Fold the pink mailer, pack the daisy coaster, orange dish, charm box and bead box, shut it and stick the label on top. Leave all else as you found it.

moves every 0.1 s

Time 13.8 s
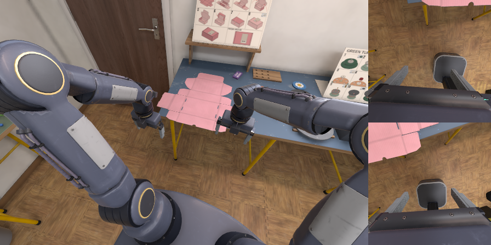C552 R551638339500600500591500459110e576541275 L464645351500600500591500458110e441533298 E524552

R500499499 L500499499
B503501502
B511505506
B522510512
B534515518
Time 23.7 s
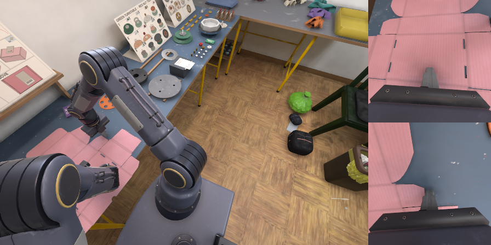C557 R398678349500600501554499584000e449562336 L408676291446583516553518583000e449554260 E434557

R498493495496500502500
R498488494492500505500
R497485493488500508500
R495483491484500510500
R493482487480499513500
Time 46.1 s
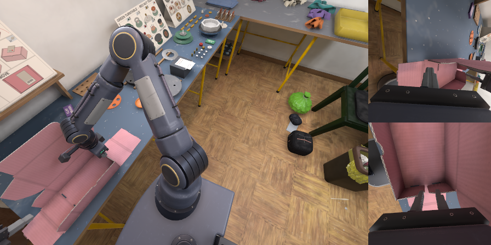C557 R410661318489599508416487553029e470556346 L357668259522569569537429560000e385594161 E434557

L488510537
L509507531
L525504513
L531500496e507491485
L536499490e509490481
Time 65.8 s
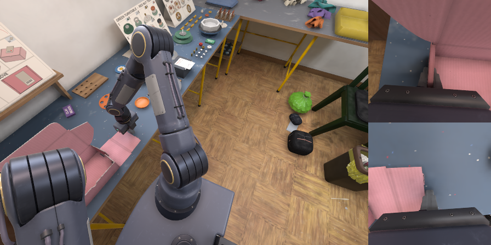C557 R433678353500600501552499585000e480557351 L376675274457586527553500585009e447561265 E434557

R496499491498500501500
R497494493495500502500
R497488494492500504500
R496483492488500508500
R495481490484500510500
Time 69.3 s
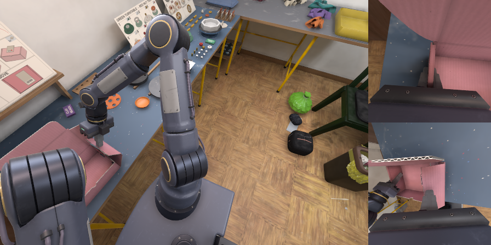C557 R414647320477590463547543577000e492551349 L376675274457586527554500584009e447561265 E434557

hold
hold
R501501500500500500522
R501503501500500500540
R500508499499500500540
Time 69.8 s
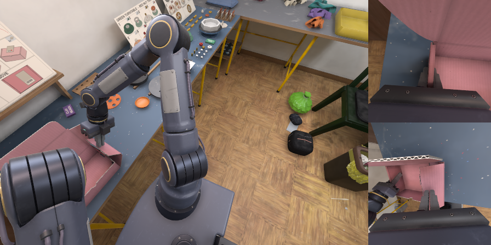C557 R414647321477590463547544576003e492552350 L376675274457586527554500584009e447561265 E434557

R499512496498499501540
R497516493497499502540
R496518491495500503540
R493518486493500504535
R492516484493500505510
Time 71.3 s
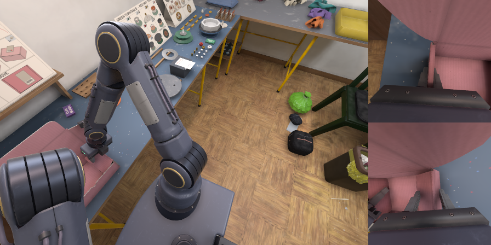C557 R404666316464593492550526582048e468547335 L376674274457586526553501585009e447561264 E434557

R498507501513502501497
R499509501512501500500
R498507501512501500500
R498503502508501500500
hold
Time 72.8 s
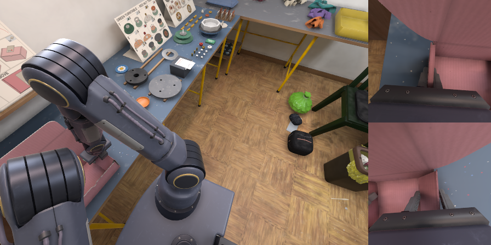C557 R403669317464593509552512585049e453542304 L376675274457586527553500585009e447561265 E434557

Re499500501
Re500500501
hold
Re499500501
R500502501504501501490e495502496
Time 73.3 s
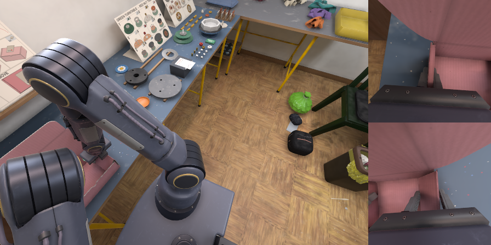C557 R403669317464593508552512585049e453542304 L376674274457586527553500585009e447561264 E434557

R498506504511501503500e486506482
R498510507517501505490e479512477
R501513510520502508500e479515487
R503513510517502510490e482517506
R507509510509502508490e493512527
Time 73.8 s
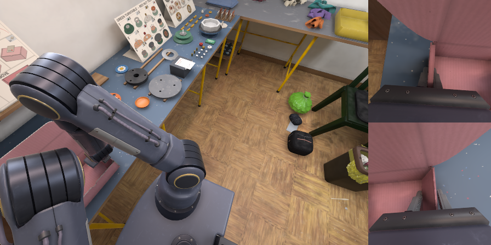C557 R403673319454585525552503585039e447545301 L376675274457586527553500585009e447561265 E434557

R506501508498501506461
R504498506492500506500
R503499505493500505500
hold
hold
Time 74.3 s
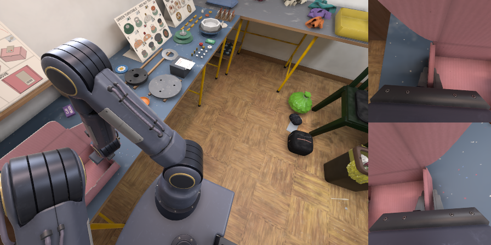C557 R405672321450585519552511584014e451547314 L376675275457586527553500585009e447561265 E434557

hold
R500499499499500501500 L500499499500500500500
hold
R500499498
R500499497497499502500
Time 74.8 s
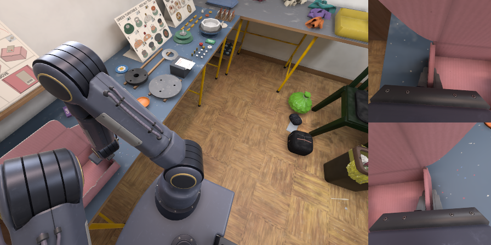C557 R405672321452585522553508584011e450546311 L376674275457586526553501585009e447560264 E434557

hold
hold
hold
hold
R500498498498499500500 L500506498502500501500
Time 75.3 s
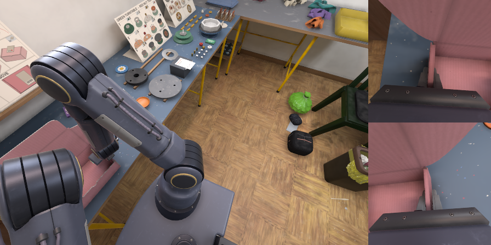C557 R405673321452585523553508584011e449546310 L376674275457586526553501585009e447560264 E434557

R501496499500498498500 L500508498503499502500
R501496499502498497500
R501497499503499497500 L499506498502500503500
R501498499501499498500
hold
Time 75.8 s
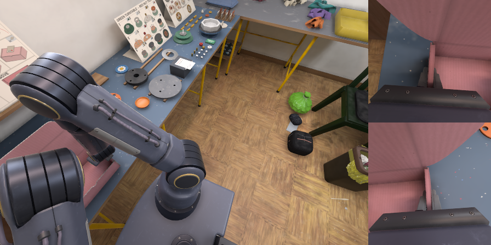C557 R405672321456585528552499585008e447545301 L376675275457586527553499585009e447561264 E434557

hold
hold
hold
R501502499498500500507
R501507498
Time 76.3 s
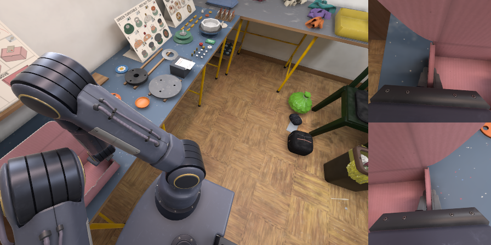C557 R405672321456585527552500585008e447546301 L376675275457586527553499585009e447561265 E434557

R501509498
R501509498500500499500
R501512498501500499507
R501512499501500498500
R501513499502500498500
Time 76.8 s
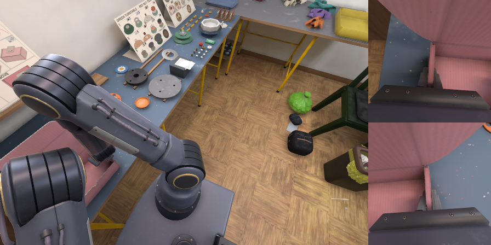C557 R405674321457586527552499585009e445547302 L376675275457586527553500585009e447561265 E434557

R500513499503500499500
R500513499504500499507
R500512500
R500512500
hold
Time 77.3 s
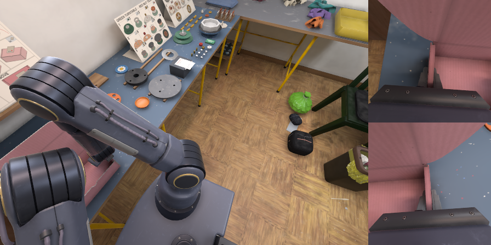C557 R405675321458587527552498586009e444548301 L376675275457586527553500585009e446561265 E434557

hold
hold
hold
R499503499502500502510 L499501498502500502510
R499496499500500503518 L499497498502500502519
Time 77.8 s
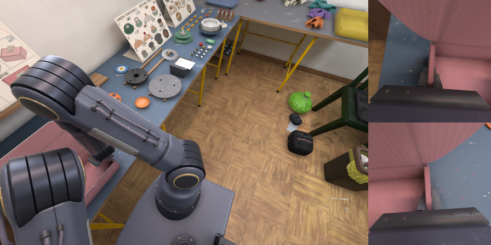C557 R405675321459587526552499586010e445547301 L376674274457586527553500585009e447561265 E434557

R499494499 L499496498
R500495500
hold
R501496499 L501497499
R504483497 L505483496e506486491
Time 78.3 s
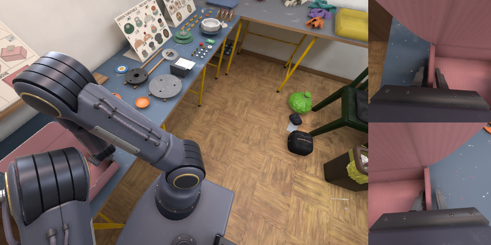C557 R406673321457586526552500586027e447546302 L377673274455585528553499585028e449561265 E434557

R508468495 L508469493
R512462493499500500500 L512463490500500499500
R514464493499501498500 L513466489499500498500e493454453
R515467494498501497500 L513468488498500497500e483454440
R518472495498500496500 L511473486498500497500e502470460
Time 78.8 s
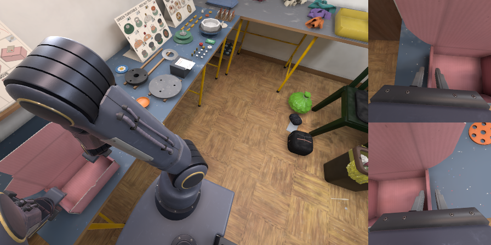C557 R412655318459588525552501585027e463533290 L382655269458587527553499585028e448540245 E434557

R521478496497500496500 L511477483498500496500e528491491
R524482498497500495500 L515483480496500494500e539501508
R525484498497500494500 L515484479496500494500
R530483501497500493500 L514485471495500493500
R543482507495500491500e535491493 L513483456494500491500
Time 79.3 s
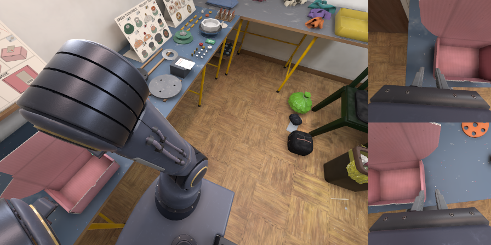C557 R426645318468593519552500586027e478528278 L389646257468592521553499585028e462537241 E434557

R549483513494500490500e536492502 L511484449494499490500
R545487516495501491500 L507488453494500491500
R532492514497501493500 L504493466495500493500
R516497508 L501497482
R505499502500500498500
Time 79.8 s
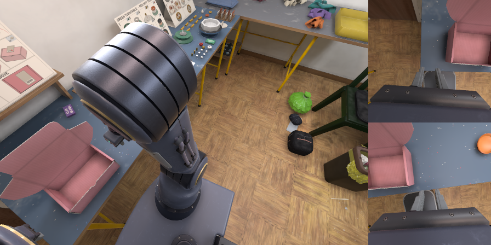C557 R441641324479597512552501585027e491525280 L391641240478597514552499585028e463534237 E434557

hold
hold
R515500512499494497500 L503501515501501502540
R530500525498489495500 L504502531502502504540
R544500536497484492500 L506503545503502505540
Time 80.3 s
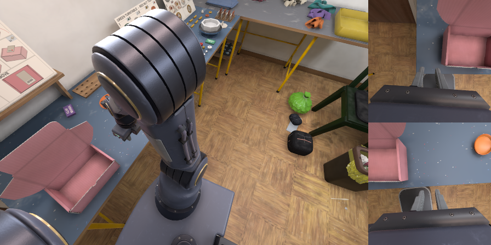C557 R449641330483598509543499590027e493524285 L392642248475596516554500584028e466536239 E434557

R549500540497481491500 L507503549504502505540e516509512
R552500542498480490500 L507503551504503506540e516510513
R552500541498481490500 L507502552504503506540e517513515
R546500535498484491500 L507502552504503506540e517515517
R536500527499487493500 L507503550504503506540e516516516
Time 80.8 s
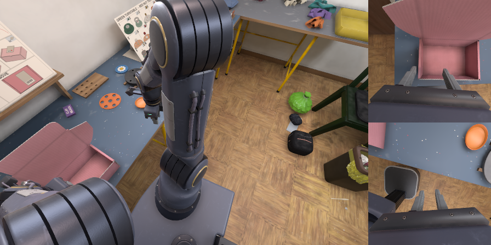C557 R472641348496600501514500599027e503525303 L395644273468592523557500582068e475543247 E434557

R520499515500492496500 L505503542503502505540e513515514
R508499505500497498500 L504502534503502504540e510513511
L502500518502501502527
hold
hold
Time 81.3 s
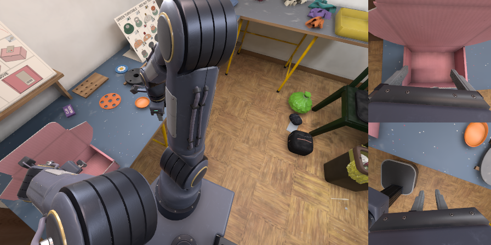C557 R477641353500600500507500600027e506526306 L396645287463589527559500581110e479548252 E434557

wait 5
L500499497
hold
hold
hold
hold
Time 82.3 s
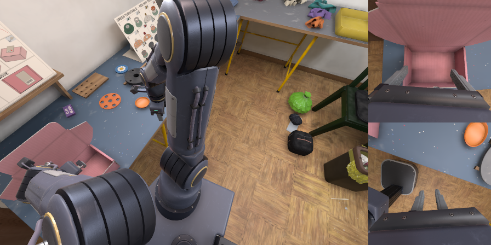C557 R477641353500600500507500600027e506526306 L396645287463589527559500581110e479548251 E434557

B501497500
B501491499
R501499500 B503483498
B504475497
B505468496
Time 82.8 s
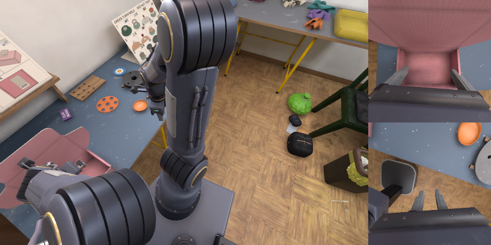C557 R477641353500600500508500600027e505526305 L396645287463589527559500581110e479548250 E434557

B506461495
B507456495
B508450494
B509444493
B509440493
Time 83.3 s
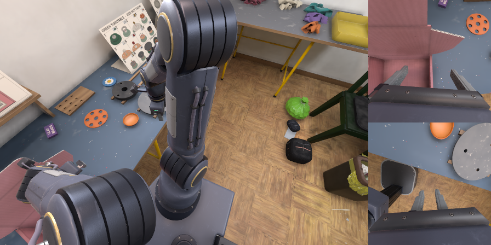C557 R477641353500600500507500600027e505526303 L396645287463589527559500581110e478548249 E434557

B510436493
B511431492
B511428491
B511427491
L500499498 B512425491
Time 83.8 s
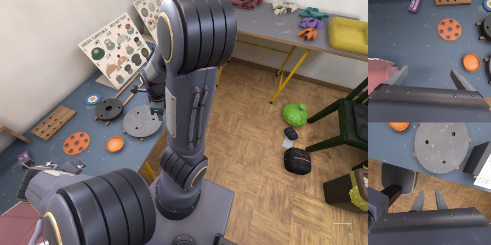C557 R477641353500600500507500600027e504526302 L396645286463589527559500581110e478548248 E434557

B512426491
B512424491
B511425491
B511426491
B511429492
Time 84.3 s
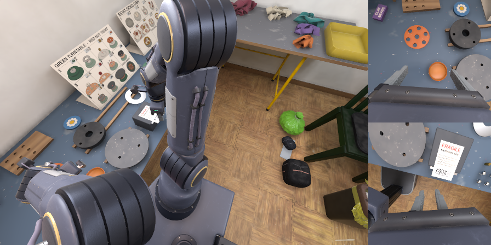C557 R477641353500600500508500600027e504526302 L396645286463589527559500581110e478548247 E434557

R500499498 B511433492
B510437492
B509442493
B508447494
B508452494
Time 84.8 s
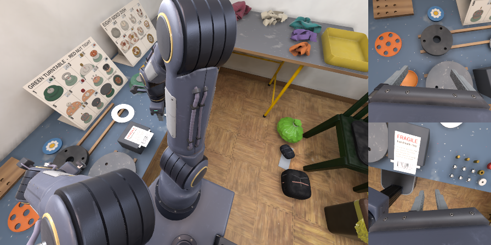C557 R477641352500600500507500600027e505526306 L396645286463589527559500581110e479547251 E434557

B507459495
B506465496
B504471497
B503478497
B502487498
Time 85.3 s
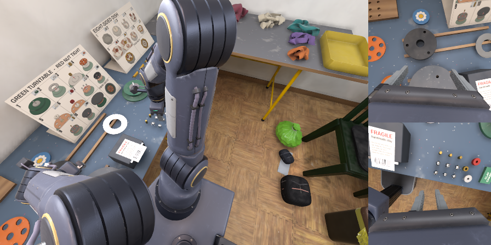C557 R477641352500600500507500600027e505526304 L396645286463589527559500581110e478547250 E434557

B501494499
hold
hold
hold
hold
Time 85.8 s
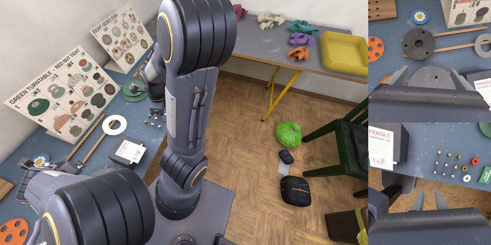C557 R477641353500600500507500600027e505526306 L396645286463589527559500581110e479548251 E434557

E505500
E523498
E553494
E587490
E619486
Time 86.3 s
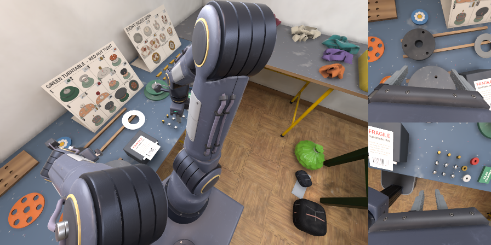C555 R505642355500600500530500595027e522526303 L411645308470589534576500565110e484548255 E447555

E642483
E655481
E658481
E652482
E634484
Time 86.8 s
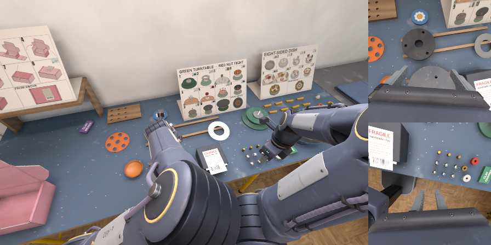C551 R583643321500600500585500553027e563528271 L482647347500589545600500500110e503550260 E488551

E606488
E570492
hold
hold
hold
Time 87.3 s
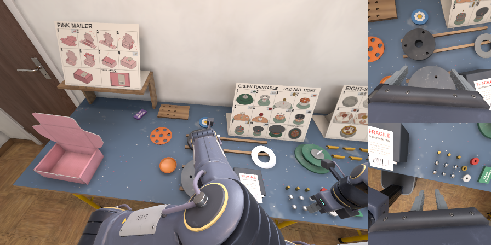C548 R611644283500600500599500517027e573529244 L527648345517589542593500462110e514550256 E510548

hold
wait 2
R502500499501500500540 L499500502
R517504500503502500540 L501503517
R535508502506504500540 L503507535
R553512503508506500540e567531454 L505510552
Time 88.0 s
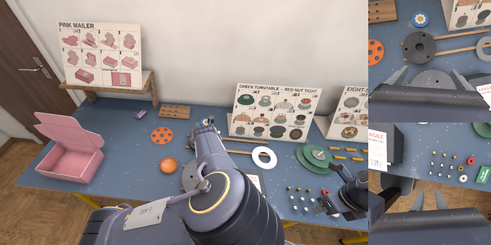C548 R619646283500600504599500514027e584532237 L529649352517589542593500462110e516552263 E510548

R562515503510507500540e565538458 L506511560
R564516503510508500540e555540469 L505512563
R564515503510508500540e546540477 L505512564
R564515503510507500540e541542481 L505512563
R565516504511507500540e538544485 L506513563
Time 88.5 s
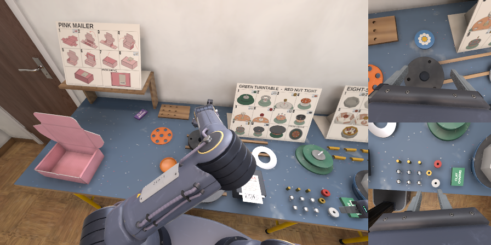C548 R648653285500598520600499502040e611553221 L532655380517589542593500462110e520566290 E510548

R563521506511507500527 L507518562
R557526508510507499500 L507523558
R541531510506505499500 L507527544
R522529510 L506527528
R508518507 L504517514
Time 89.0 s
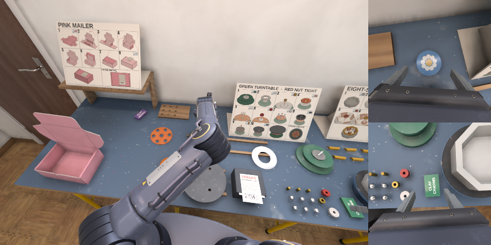C548 R675667288502594534600501492074e626575218 L535667408517589541593500462110e518587312 E510548

hold
hold
hold
hold
hold
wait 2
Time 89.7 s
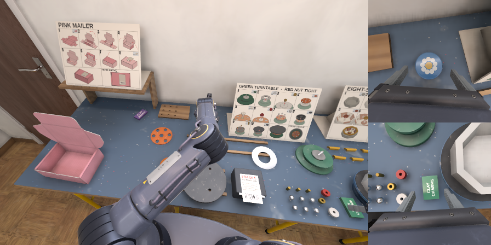C548 R676670289503594534600500492074e627576219 L536670410517589542593500462110e518589313 E510548

hold
L500508504
L501516509
L501520510
R499498500 L502516508
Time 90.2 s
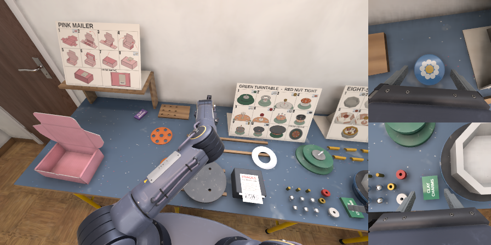C548 R676670289503594534600500492074e627576219 L537676414517589542593500462110e516594316 E510548

R499498499 L502512505
L501508503
L500503501
hold
hold
L499499499500500500497
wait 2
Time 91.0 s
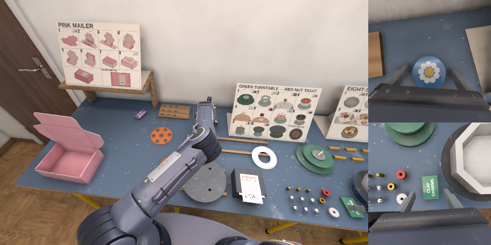C548 R676670289503594534600500492074e627576219 L538679415517589542593500462110e516599318 E510548

hold
hold
L499499499500500500497
hold
L499499500500500500497
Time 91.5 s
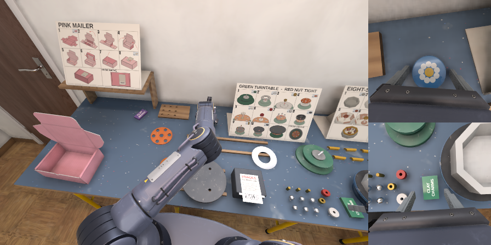C548 R676670289503594534600500492074e627576219 L538679415517589542593500462104e516599318 E510548

hold
L498499499500500499497
L499499499
L499499499500500500497
hold
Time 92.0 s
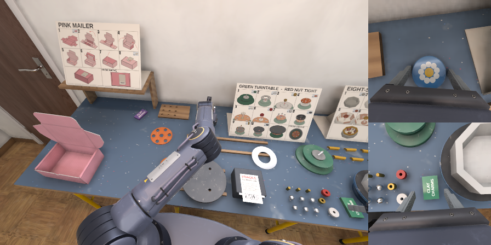C548 R676670289503594534600500492074e627576219 L538679415517589542593500462095e516599318 E510548

L499499499500500500497
hold
L499499499501500500497
hold
L499499499500500500497
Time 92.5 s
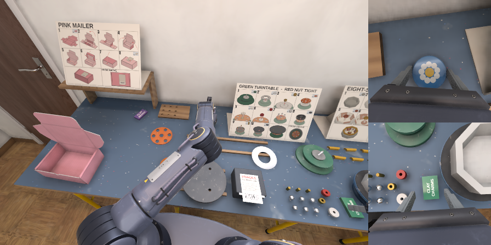C548 R676670289503594534600500492074e627576219 L538679415517589543593500462089e516599318 E510548

hold
L499499500500500500497
hold
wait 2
L495483491
L490466482
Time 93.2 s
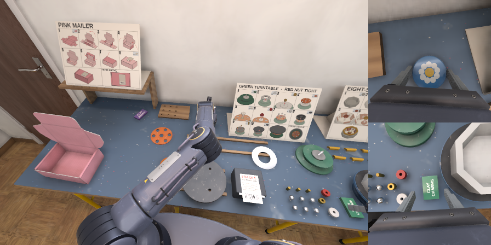C548 R676670289503594534600500492074e627576219 L537678414517589542593500462089e516597317 E510548

L483454472
L473455465e500444471
L462465461500499500500
L453476458500498500500
L448488458499497500500
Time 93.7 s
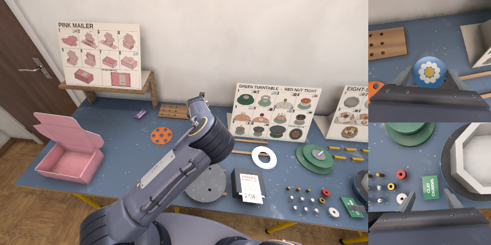C548 R676670289503594534600500492074e627576219 L522659398517589543593500463089e515570303 E510548

L446494458
L445497460499498500500
L444497459500498500500
L446497460500498500500
L445497460500498501500
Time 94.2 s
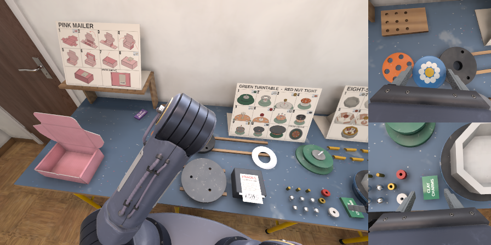C548 R676670290503594534600500492074e627576219 L498657379516589543594500466089e499549298 E510548

L444497459499498501500
L445497459499498500500
L445497460500498500500
L446497460500498500500
L446498460500498500500
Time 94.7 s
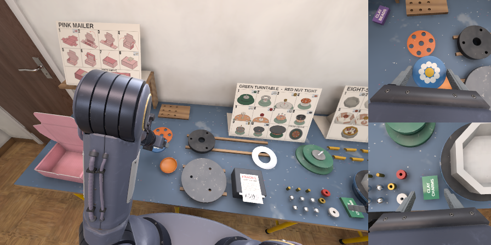C548 R676670290503594534600500492074e628576220 L468655357514589544595500470089e473535294 E510548

L445498459500497500500
L445497460
L444497460500498501500e456491478
L443498463500498501500
L442498467499498500500
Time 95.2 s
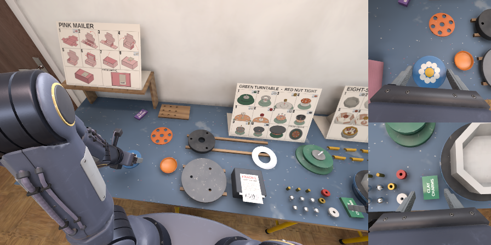C548 R677670290503594534600500492074e628577220 L440654337512589544596500473089e449530284 E510548

L438498474499498500500
L435499482500498501500
L432500492500497501500e488511529
L432501499e489517542
L430501503499498500500
